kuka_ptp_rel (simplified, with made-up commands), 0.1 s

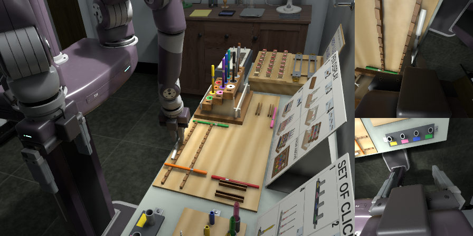R joints 39 2 14 135 0 28 -39, 251 -342 1094, 0 0 -100, 0 -100 0, 94. L joints -29 47 38 106 54 -10 -107, 286 101 834, -1 17 -99, -99 -13 -1, 16. Torso joints 817. Base. Camera 612 -634 1459, -33 76 -56, 93 35 -8

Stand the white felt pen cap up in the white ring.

L: PTP_REL {A1 0.05, A2 0.44, A3 0.37, A4 -0.74, A5 -0.35, A6 -0.05, A7 0.31}
